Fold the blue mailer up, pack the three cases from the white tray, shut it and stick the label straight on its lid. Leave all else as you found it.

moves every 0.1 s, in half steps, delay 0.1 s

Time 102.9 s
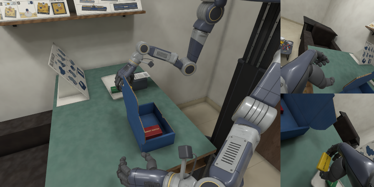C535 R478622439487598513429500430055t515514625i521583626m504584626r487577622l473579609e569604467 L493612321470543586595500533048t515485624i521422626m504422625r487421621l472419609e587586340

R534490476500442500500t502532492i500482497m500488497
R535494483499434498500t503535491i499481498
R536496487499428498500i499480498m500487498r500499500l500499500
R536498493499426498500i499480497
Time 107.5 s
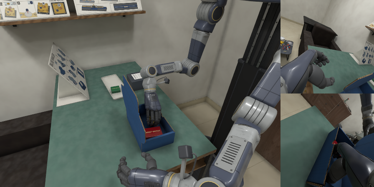C535 R513643397484598494532499405071t514502624i521588626m504589625r487590622l473591608e572605465 L493612321470543586595500533048t515485624i521422626m504422625r487421621l472419609e587586340

R501462502i501503500
R493434498t500501500i500501500
R479414494i499499500
R470416505500500503500
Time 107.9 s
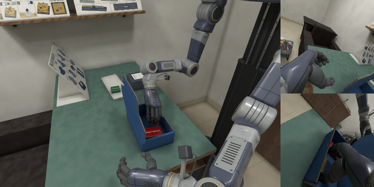C535 R512635397483598494532499405071t515504624i522591625m504589625r487590622l473591608e570604464 L493612321470543586595500533048t515485624i521422626m504422625r487421621l472419609e587586340

R465432530498500507500i500499500
R464458562495500510500
R465482591495500512500
R465496609495500515500
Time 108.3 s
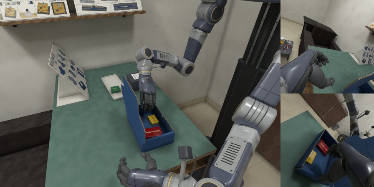C535 R504621403479597492532499405070t515504624i521589625m504589625r487590622l473591608e564602463 L493612321470542586595500533048t515485624i521422626m504422625r487421621l472419609e587586340

R464498612494500518500
R460500610496500517500
R455502607496500514500
R446506599496500511500
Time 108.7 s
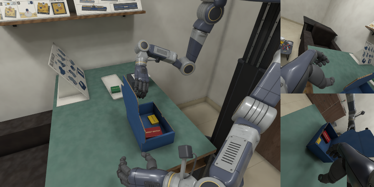C535 R495620427467593488532499405070t515504624i521589625m504589625r487590622l473591608e567604469 L493612321470543586595500533048t515485624i521422626m504422625r487421621l472419609e587586340

R434510588498502507500
R424514583500504503500
R419518580501504502500
R417518579503504500500
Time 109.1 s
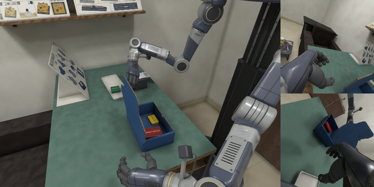C535 R481622447461591486531499405070t515504624i521589625m504589625r487590622l473591608e559601473 L493612321470543585595500533048t515485624i521422626m504422625r487421621l472419609e587586340

R416516577501504502500
R422514572501504502500
R433514563500504500500
R456508543
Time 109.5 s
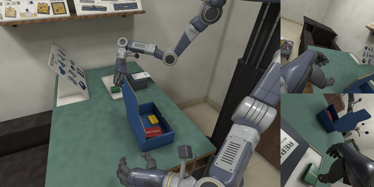C535 R462626464461591488529499404070t515504624i521589625m504589625r487590622l473591608e543591479 L493612321470543585595500533048t515485624i521422626m504422625r487421621l472419609e587586340

R483502520
hold
hold
hold
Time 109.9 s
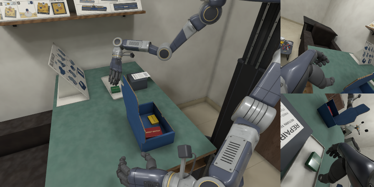C535 R456628470461591488528499404070t515504624i521589625m504589625r487590622l473591608e538586482 L493612321470543585595500533048t515485624i521422626m504422625r487421621l472419609e587586340

hold
hold
R503498497
R503498497
hold
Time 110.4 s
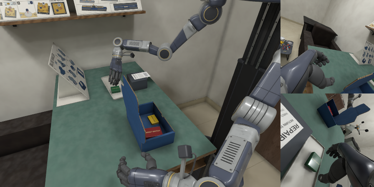C535 R456628470461591488528499404070t515504624i521589625m504589625r487590622l473591608e538586482 L493612321470543585595500533048t515485624i521422626m504422625r487421621l472419609e587586340

hold
R502530499t500498500i500502500m500502500r500502500l500502499
R503558497
R504556499
R503538500
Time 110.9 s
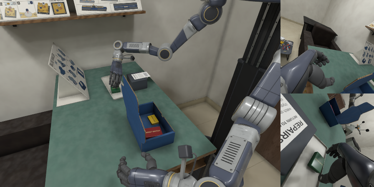C535 R456634469461591488528499404072t515503624i521590625m504591625r487591622l473591609e538586482 L493612321470543585595500533048t515485624i521422626m504422625r487421621l472419609e587586340

R503530500
R503526500
R503516500l499503499
hold
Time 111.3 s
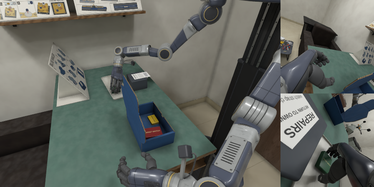C535 R456642469461591488528499404073t515503624i521591625m504591625r487591622l473590609e538586482 L493612321470543585595500533048t515485624i521422626m504422625r487421621l472419609e587586340

hold
Rt500508500i500490500m500491500r500492500l499491501
Rt500512500i500486500m500488500r500488500l500488501
Rt500512500m500488500r500488500
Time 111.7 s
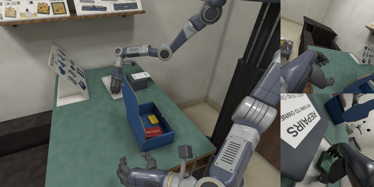C535 R456643469461591488528499404072t515503624i521590625m504590625r487590622l473591609e538586482 L493612321470543586595500533048t515485624i521422626m504422625r487421621l472419609e587586340

Rt500502500i500498500m500501500r500496500l500499500
Rt501517498i500491500m500497500r500497500l500499500
Rt502535492i500483498m501492498
Rt504544487i500476496m501487498
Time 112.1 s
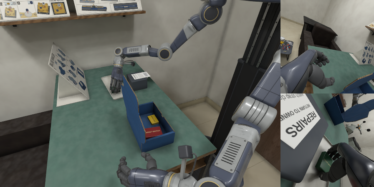C535 R456643469461591488528499404055t515512625i520582625m504583625r487580622l473582609e538586482 L493612321470543586595500533048t515485624i521422626m504422625r487421621l472419609e587586340

Rt503541487i500475495m501487497r501493499
R503488500t503541486i500471494m500483496l500496500
R503466500t502538488i500473495m500484497
R508440493t501533491i500477496m500486497
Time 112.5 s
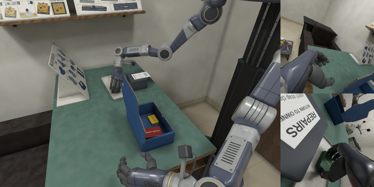C535 R456642469461591488527499404052t516516624i521582625m504582625r487577622l473579609e538586482 L493612321470543585595500533048t515485624i521422626m504422625r487421621l472419609e587586340

R518420484t500528493i500481497m500489498r500496500
R541428465500498500500t499522496i500485499m500491499r500498500
R568454441500496500500t499517497i499488499m500493499
R585474427500496500500t499514498i499490499m500494499
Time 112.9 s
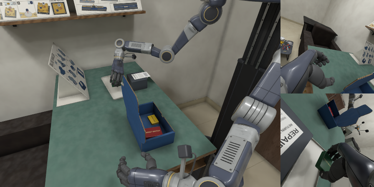C535 R460628465461591488528499404052t516514624i521581625m504581625r487576622l473576609e542590480 L493612321470543585595500533048t515485624i521422626m504422625r487421621l472419609e587586340

R588478422500496500500t499512499i500491499
R588480422500496500500t499516498i500489499m500493499
R585480421500494500500t500525495i500485498m500491498r501498500
R577482418t502532493i499482497m500490498r501497500
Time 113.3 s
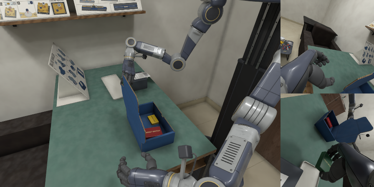C535 R477623451461591487530500405053t515512624i521581625m504581626r487576622l473576609e558600473 L493612321470543586595500533048t515485624i521422626m504422625r487421621l472419609e587586340

R569488412499498498500
R559492402499498498500r500497499
R548496396t502530494
R542498393t501528494i500483497
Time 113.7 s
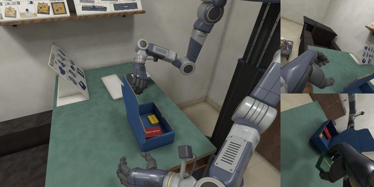C535 R493620432461591487533500406052t515513624i521580625m504581626r488576622l473576609e569604469 L493612321470543586595500533048t515485624i521422626m504422625r487421621l472419609e587586340

R541498391t501527495i500484498m500491498
R535502399t501525495i500485498r500498500
R528508413t501524496i500486498m500492498r500499500
R514524433t501523496
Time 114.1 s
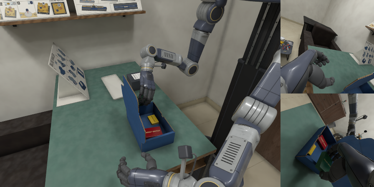C535 R503620405462591487533500406052t515513624i521580625m504580626r487576621l473576609e571605466 L493612321470543586595500533048t515485624i521422626m504422625r487421621l472419609e587586340

R496548459
R485564479t501522496i500487498
R478570490
R482560497t501523496i500486498
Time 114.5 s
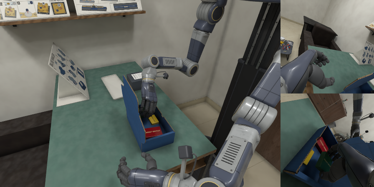C535 R503630394462591486533500406052t515513624i521580625m504581625r487576622l473576609e571605465 L493612321470543586595500533048t515485624i521422626m504422625r487421621l472419609e587586340

R493542501t501526495i500485498
R500530503t501527495i500484498m500491498r500498500
R503526503
R501518502
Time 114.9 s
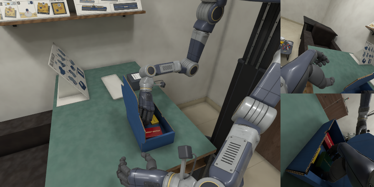C535 R500640393462591486533500406052t515513624i521580625m504581625r487576622l473576609e571605465 L493612321470543586595500533048t515485624i521422626m504422625r487421621l472419609e587586340

hold
R500502503
hold
Rt500526495
R501504502
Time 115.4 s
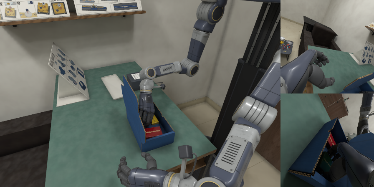C535 R500643393462591486533499406052t516513624i521580625m504580625r487576622l473576609e571605465 L493612321470543586595500533048t515485624i521422626m504422625r487421621l472419609e587586340

R501506502
R500510503 L499498517
R500512503 L492500543500498500500e512524526
R500514503 L491500560
R500514503503500500500 L498500559
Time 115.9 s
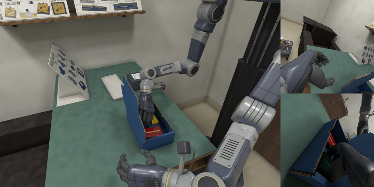C535 R500643393461591485533498406052t516513624i521580625m504580625r487575621l473576609e572605465 L493612325470543585594500533048t515485624i521422626m504422625r487421621l472419609e588589343

L515500548
L536500533
L549502524
L551506525501500502500
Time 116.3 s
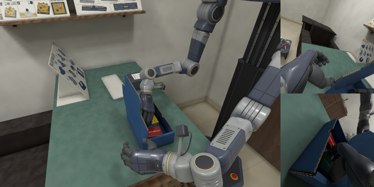C535 R500643393461591484534498406052t515513624i521580625m504580625r487575621l473576609e572605465 L496612335469543585594500534048t514484624i521422626m504422625r487421621l472419609e594596351

L543506535
L532504546
L513500552t502505501
L494494555
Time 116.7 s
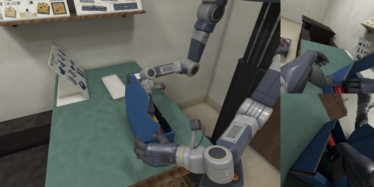C535 R500643393461591484534498406052t515513624i521580625m504580625r487575621l473576609e572605465 L505613342469543585594501534044t513481624i521422626m504422625r487421621l472419609e603601358

L479492552t503506501
L469492547
L460492539
L454494532
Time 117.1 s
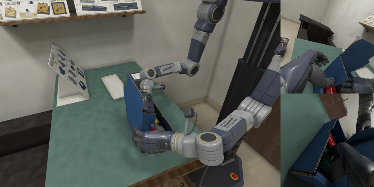C535 R500643393461591484533498406052t515513624i521580625m504580625r487575621l473576609e572605465 L502612353469542585594501533049t514486625i521422626m504422625r487421621l472419609e605603362

L463496521t503500500
L482498510
Lt502498500
Lt502497500
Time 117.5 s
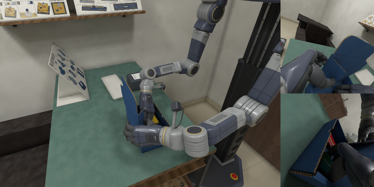C535 R500643393461591484534498406052t515513624i521580625m504580625r487575621l473576609e572605465 L495611358470542585594501533052t516488625i521422626m504422625r487421621l472419609e601601362

Lt501497500
Rt500513498i500493499m500496499r500499500 L512498492t501496500
R500508503t501500500i500499500m500499500r500499500 L539496477
R500506503t500499500i500502500m500502500r500502500l500502500 L543472471492502497500t501496500
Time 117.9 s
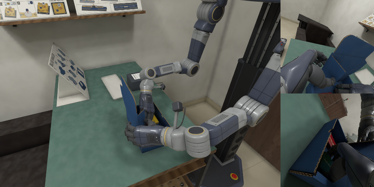C535 R500643393461591484534498406053t515512624i521580625m504580625r487575621l473576609e572605465 L497611356469542585594501533050t516487625i521422626m504422625r487421621l472419609e602602362

R501502502t500498500i500503500m500503500r500503500l500503500 L523430480478506493500t500497500
R501500502t500497500i500504500m500504500r500505500l500505500 L501400492468508490500
Rt500493500i500508500m500507500r500514500l500511500 L487388498464510489500
R501486502502500499500t500494500i501509500m500505500r500513500l500511499 L475392511458512488500
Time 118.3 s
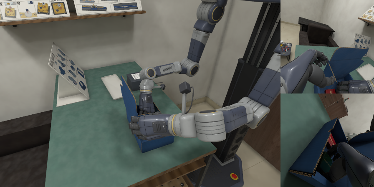C535 R500643393461591485533499406059t515509624i520582625m504584625r487579621l473580609e572605465 L501596352476558578596501529047t516484625i521422626m504422625r487421621l472419609e600600359

R501460502t500497500i501509500r501508500l500508499 L461402528450514488500t499501500
R502442506505502490500i500501500 L450410543446514489500
R509444513509506477500i500498500 L445416552443514488500
R510446518511508467500t499500500 L444430561446512489500
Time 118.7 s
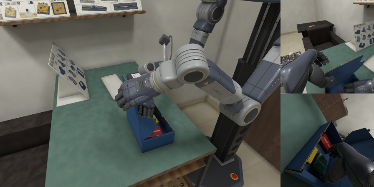C535 R501634394467594488532500405068t516506624i521590625m504588625r488589621l473590609e569604464 L492576357489585552598501519047t515484625i521422626m504422625r487421621l472419609e582587350

R510448518510508462500 L442450571451512492500
R507450520508512464500 L440470583455510494500
R502454527507516462500 L439488595459508495500
R496460535504522462500 L447498592465506499500
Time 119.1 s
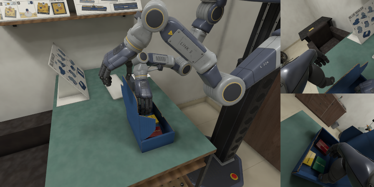C535 R503623398493600497524498403068t515505624i521589625m504588625r488589621l473590609e560601461 L478567372499598518599499511047t515484625i521422626m504422625r487421621l472419609e565569353

R487468543498530464500 L457502576473504499500
R479474552496536464500 L474502549483502499500
R473478557494540463500 L491502521493502501500
R470478560494544463500
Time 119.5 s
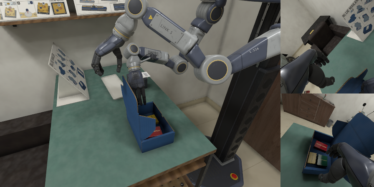C535 R500617409520598493499493400068t515505624i521589625m504588625r488589621l473590609e554598461 L470567386501600499600499508047t515484625i521422626m504422625r487421621l472419609e557558364

R470480563494544463500 L503500497
R471480562493544464500
R473482560493542464500
R475482553493540467500
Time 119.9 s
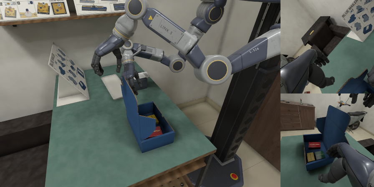C535 R494612422542588477464493407068t515505624i521588625m504588625r488589621l473590609e551597464 L470568386500600500600500508047t515484625i521422626m504422625r487421621l472419609e557558364

R473484542490540469500
R471486528484542472500
R468486515477544473500
R467486505472546474500
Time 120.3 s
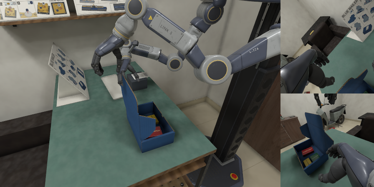C535 R488608429551572453435496424068t515505624i521588625m504588625r488589621l473590609e549596466 L470568386500600500600500508047t515484625i521422626m504422625r487421621l472419609e557558364

R465488496469548476500
R467490489467550480500
R469490485467548480500
R470490484469546479500
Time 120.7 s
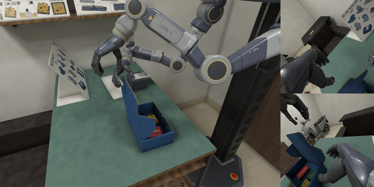C535 R479605427538549421412495454068t515505624i521588625m504588625r488589621l473590609e554598464 L470568386500600500600500508047t515484625i521422626m504422625r487421621l472419609e557558364

R469490485470546481500
R477492488475536487500
R491494492486520493500
hold
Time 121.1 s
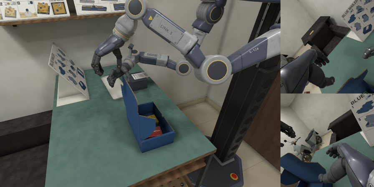C535 R472602424518527405402500481068t515505624i521588625m504588625r488589621l473590609e563602461 L470568386500600500600500508047t515484625i521422626m504422625r487421621l472419609e557558364

hold
R503500500500500500500
hold
hold
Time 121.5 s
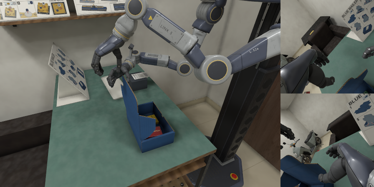C535 R472602424517526405401501483068t515505624i521588625m504588625r488589621l473590609e564602461 L470568386500600500600500508047t515484625i521422626m504422625r487421621l472419609e557558364

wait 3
R502498499 L504500499
hold
hold
L503498497
R505498496t500504500i500495500m500496500r500496500l500495501
R512498477t500505500i500494500m500495500r500495500l500494501
